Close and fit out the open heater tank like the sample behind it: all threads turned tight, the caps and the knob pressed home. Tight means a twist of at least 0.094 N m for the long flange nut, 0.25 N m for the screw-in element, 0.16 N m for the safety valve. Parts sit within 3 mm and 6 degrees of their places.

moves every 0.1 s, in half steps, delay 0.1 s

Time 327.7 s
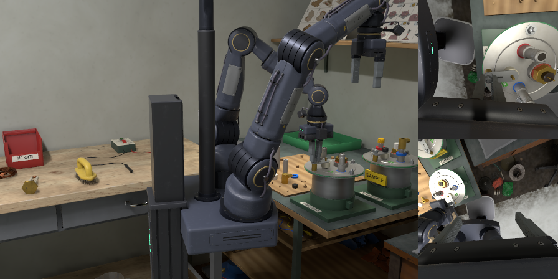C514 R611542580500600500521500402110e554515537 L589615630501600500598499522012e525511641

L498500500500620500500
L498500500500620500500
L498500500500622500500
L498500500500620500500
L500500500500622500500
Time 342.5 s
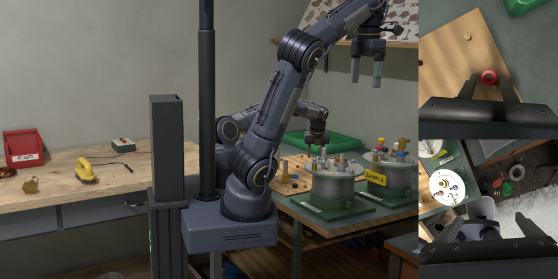C514 R611541580500600500521500402110e554515537 L623655774502597524600499493047e571578703

L498518498
L498506498
L498502498
hold
hold
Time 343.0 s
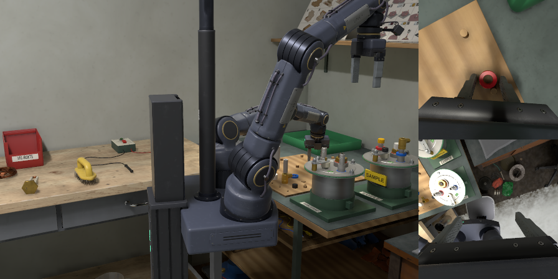C514 R611541580500600500521500402110e554515537 L623659774502597524600500493047e571581703

L498496498500502502460
L498496498500502502460
L496498498500500500460
L496498498502500498460
L498498498500500500490
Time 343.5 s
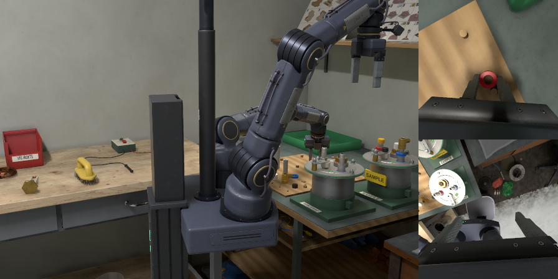C514 R611541580500600500521500402110e554515537 L623659774501597524600500493036e571582704

L498498498500500500490
L498498498500500500490
hold
hold
hold
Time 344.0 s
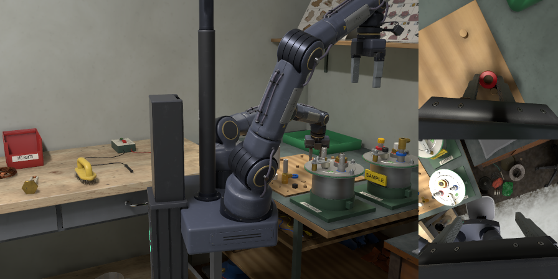C514 R611541580500600500521500402110e554515537 L623659774502597524600500492035e571582703

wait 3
L498478498
L497454494
L494426473500506500500
L490410449500512500500
L487402423500518500500
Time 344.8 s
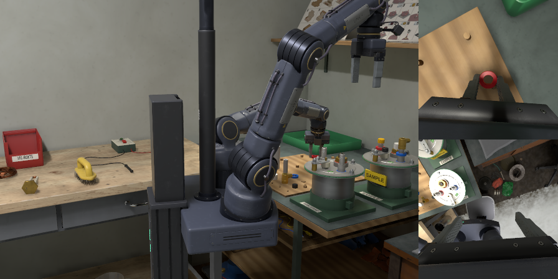C514 R611541580500600500521500402110e554515537 L622651772502597524600500491035e571574701

L482410408500520500500
L481418398500524500500
L481426396500526502500
L481432394500526502500
L481434390500526502500e451420434
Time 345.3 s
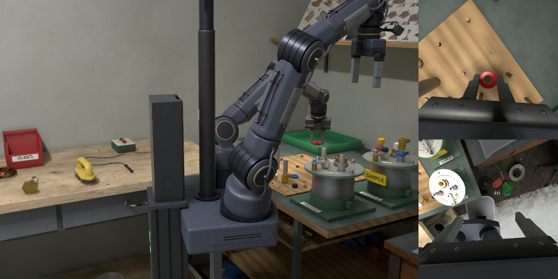C514 R611541580500600500521500402110e554515537 L619629749507597524596500472035e564541684

L479438388500526502500e447430437
L480442386498526502500
L480446386498528500500
L480446384500528500500
L480450386500528502500
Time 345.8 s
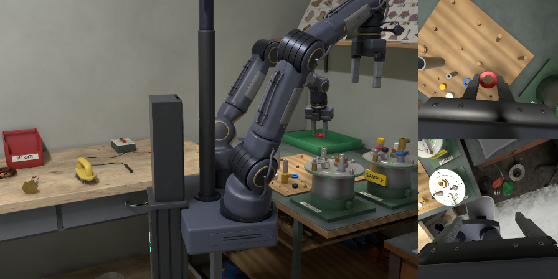C514 R611542580500600500521500402110e554515537 L614613720513597521586500449035e547522669

L480452380500528502500
L480458382500528500500
L478462382500528500500
L478466380500530500500
L478470378500530502500
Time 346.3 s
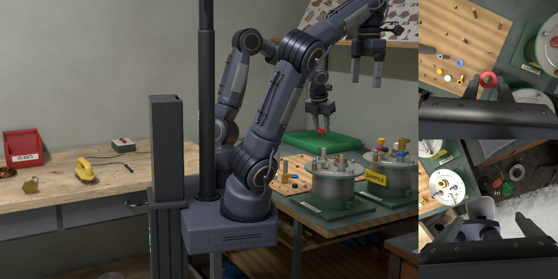C514 R611542580500600500521500402110e554515537 L609601689518597517570500428035e528513662

L478480376498530502500
L478490378498530500500
L479512392500526500500
L482530408500522500500
L489538443498514500500
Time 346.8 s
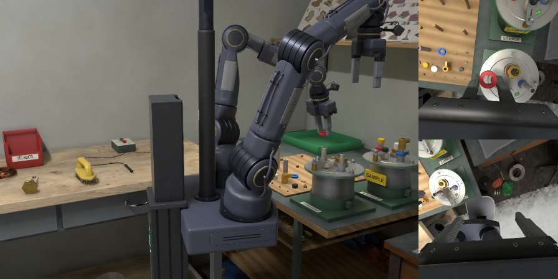C514 R611542580500600500521500402110e555515537 L604598657521597512549500413035e520510660

L496534478498506500500e514500479
L498520496
hold
hold
hold
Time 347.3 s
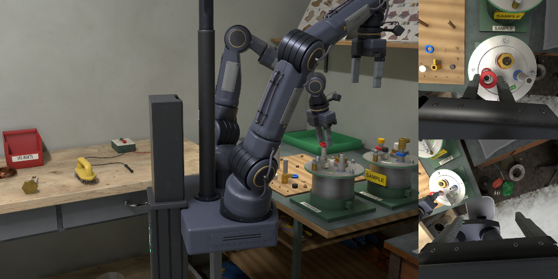C514 R611542580500600500521500402110e555515537 L603605649522597510543500410035e522510656

hold
hold
L498500504
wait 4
L496502500
L496508502
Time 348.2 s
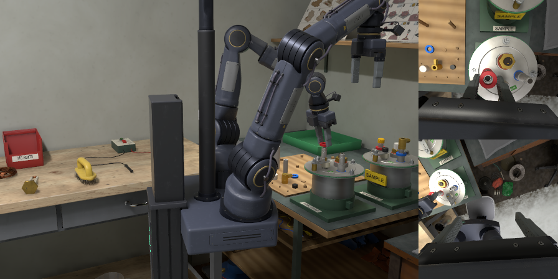C514 R611542580500600500521500402110e554515537 L602605650522597510543500410035e522510656

L498510502
L498510500
L498510500
L498510500
L498510500
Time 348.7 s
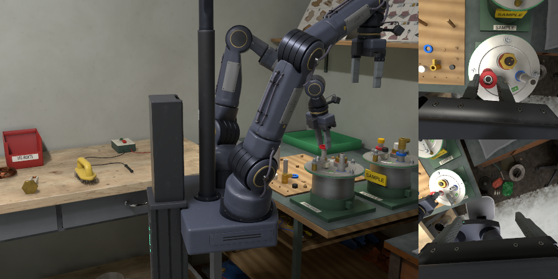C514 R611542580500600500521500402110e554515537 L602608650522597510543500410035e523511656

L498510500
L496510500
L496510500
L498510500
L500510500
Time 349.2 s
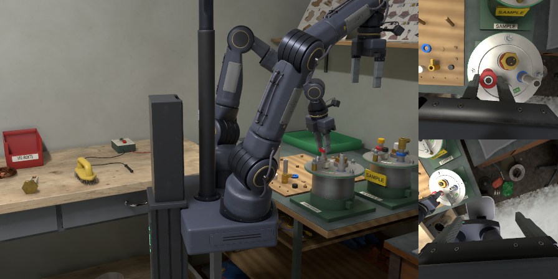C514 R611542580500600500521500402110e554515537 L602611650522597510543500410035e525511655

L498510500
L496510500
L498510500
L498510500
L498510500
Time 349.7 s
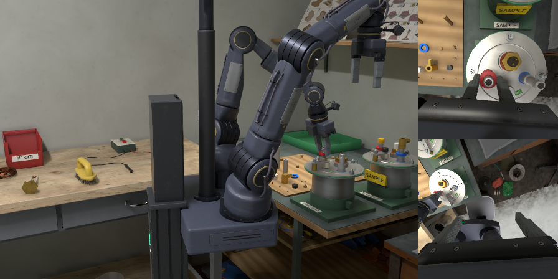C514 R611542580500600500521500402110e554515537 L602614650522597510543500410035e526511654

L498510500
L498508500
L498506500
hold
hold
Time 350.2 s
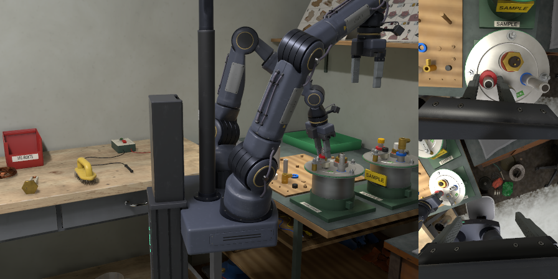C514 R611542580500600500521500402110e554515537 L602617650522597510543500410035e528512653

L498500500500500500514
hold
hold
hold
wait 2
L498482502
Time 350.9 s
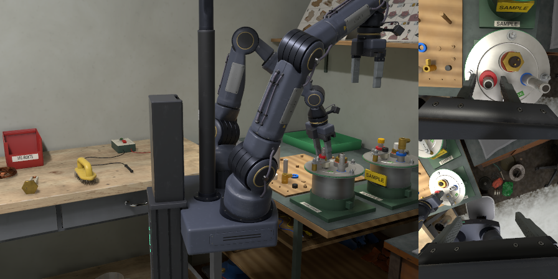C514 R611542580500600500521500402110e554515537 L602617650522597510543500410049e528512653

L496460504
L495436516500500502500
L491426533
L485446563497500506500
L478480590495500510500
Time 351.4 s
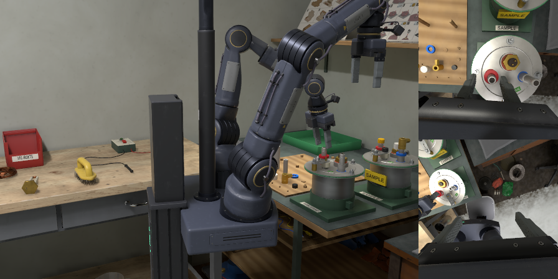C514 R611542580500600500521500402110e554515537 L602605654521597510543500410049e521510658

L475514606495500510500
L477538608495500510500
L477554602495500510500
L477564602497500510500
L478570594497500508500
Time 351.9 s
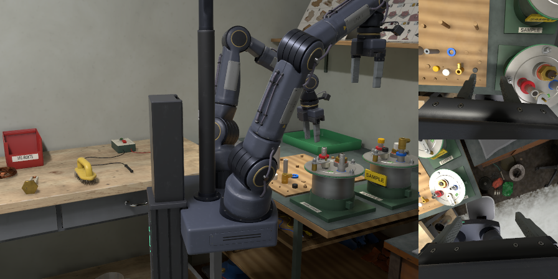C514 R611541580500600500521500402110e555515537 L596610679512599505543500410049e522512667

L478574590497500508500
L479578586497500508500
L481584585497500508500
L481590579497500508500
L482592573497500506500
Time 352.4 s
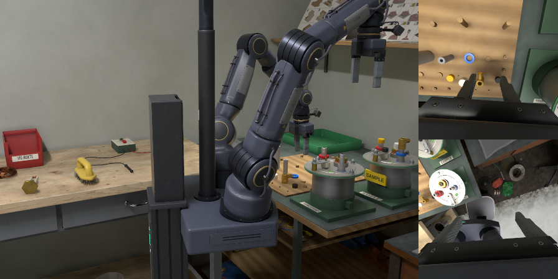C514 R611542580500600500521500402110e554515537 L591630704505600502543500410049e538519674

L485588559498500504500
L488580543498500504500
L494560524500500502500
L497540510
L498518502
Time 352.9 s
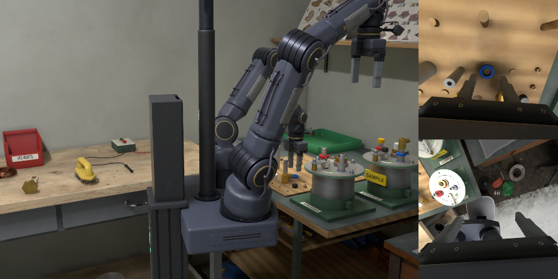C514 R611542580500600500521500402110e554515537 L588652718500600499543500410049e552531686

hold
L498498498
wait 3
L498498498
hold
hold
L498512498
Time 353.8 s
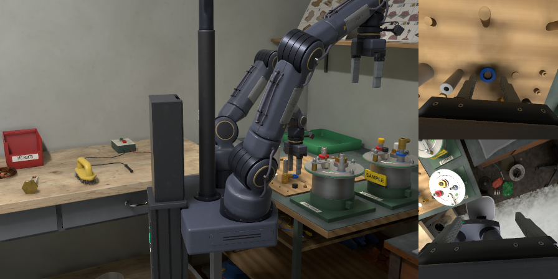C514 R611541580500600500521500402110e554515537 L588655718500600500543500410049e553533686

L498524500
L500526500
L500518500
L498508498
hold
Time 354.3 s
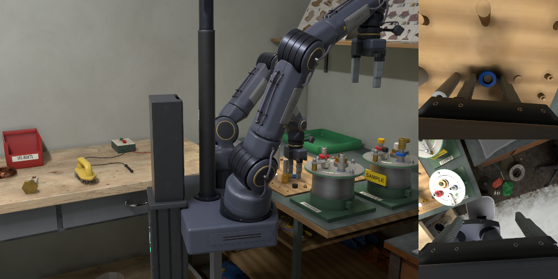C514 R611542580500600500521500402110e554515537 L588660718500600500543500410049e556536688

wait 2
L498498500500500500460
L498498500500500500460
L498498500500500500460
hold
L498500500500500500460
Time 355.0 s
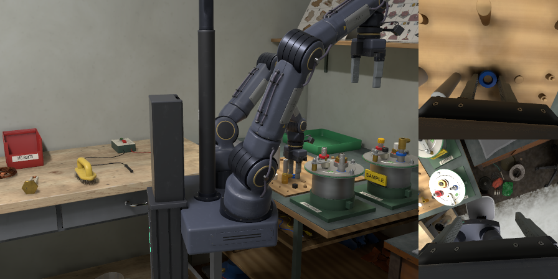C514 R611541580500600500521500402110e554515537 L588660718500600500543500410037e556536688

hold
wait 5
L500480498
L501454494e486474477
L503420484
L504398472
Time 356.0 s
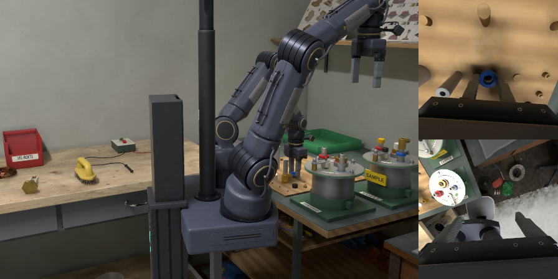C514 R611542580500600500521500402110e554515537 L588656718500600500543500410036e554533686

L508388456
L515390441
L518400425
L521408415
L524414406
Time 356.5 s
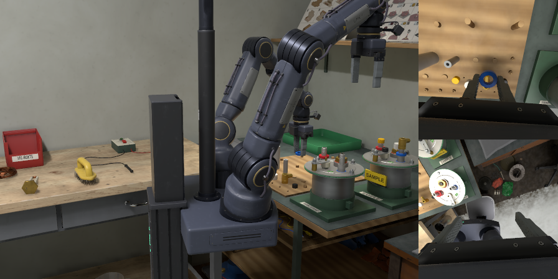C514 R611541580500600500521500402110e554515537 L591629705500600500543500410036e540519674

L527422400500502500500
L527430394
L527436392
L529446390
L530452384
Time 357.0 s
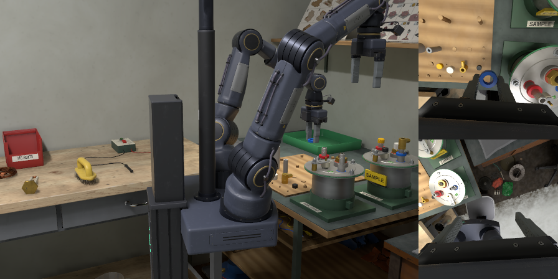C514 R611542580500600500521500402110e554515537 L599609679500600501542500409036e530514665

L530460384
L530466382498502500500e521502448
L530478378
L530490380500502500500
L528508388
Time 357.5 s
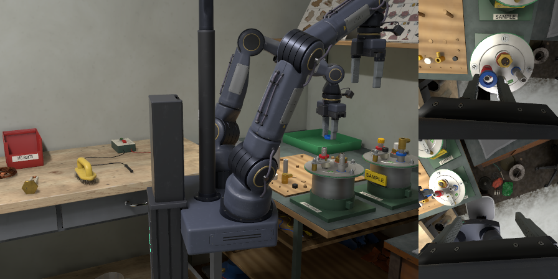C514 R611542580500600500521500402110e554515537 L607599648500600500541500409036e534513653

L524524412
L515534445
L506534476
L499522494
hold
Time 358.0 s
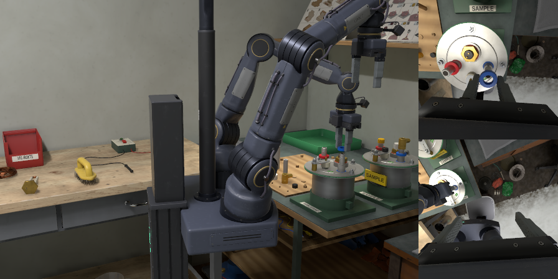C514 R611542580500600500521500402110e554515537 L613605628500600501541501409036e541517642

hold
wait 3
L498498504
hold
hold
hold
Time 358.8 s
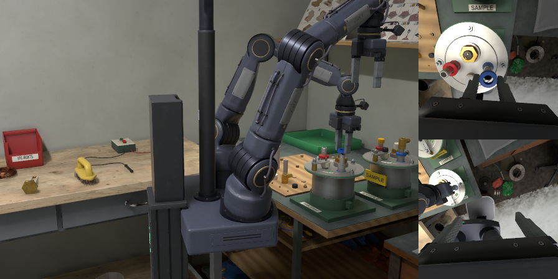C514 R611542580500600500521500402110e554515537 L613606628500600500541500409036e542517643

L498500500
L496504500
L496508500
L496510502
L498510502
L498510500
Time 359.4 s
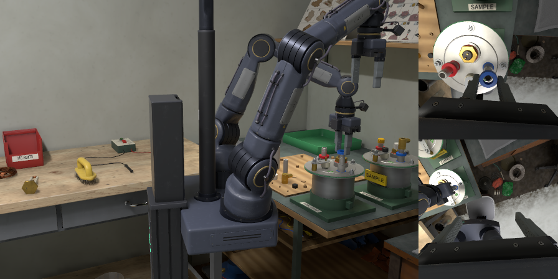C514 R611542580500600500521500402110e554515537 L612607628500600500541500409036e542517642

L498510500
L498510500
L498510502
L496510502
L496510500
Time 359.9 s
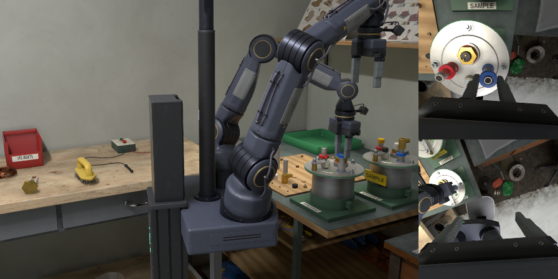C514 R611542580500600500521500402110e554515537 L612610628500600500541500409036e543518642

L498510500
L500510500
L498510502
L498510502
L498508500
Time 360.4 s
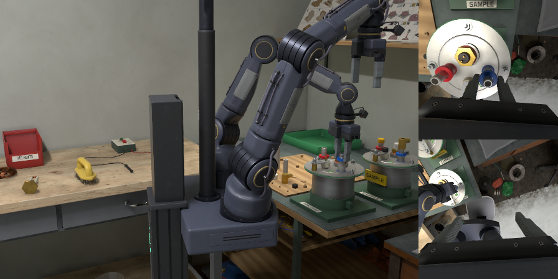C514 R611542580500600500521500402110e554515537 L612614628500600500541500409036e544518642

L498510500
L496510502
L496510502
L498508500
L500506500
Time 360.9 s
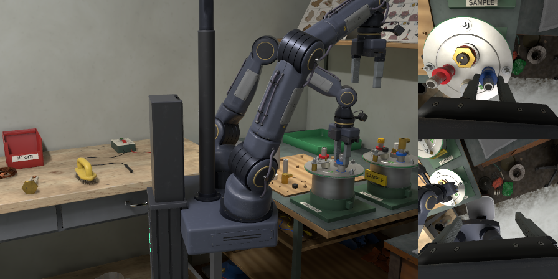C514 R611542580500600500521500402110e554515537 L612616628500600500541500409036e545519641

hold
hold
L498502502500500498510
hold
L498502502500500500500
hold
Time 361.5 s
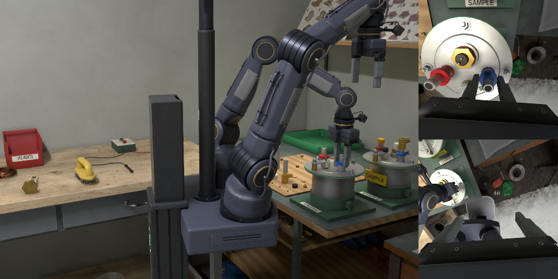C514 R611542580500600500521500402110e554515537 L612617628501600500541500409044e545519641

hold
hold
hold
L496476502
L496452506
L488422519
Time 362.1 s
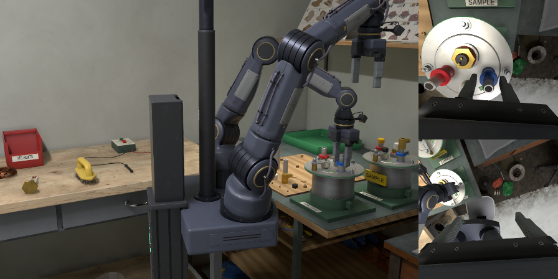C514 R612542580500600500521500402110e554515537 L612616629500600500541500409046e545519641

L477406540500498500500
L460420571
L448450596500496500500
L443488610
L438514613500496500500
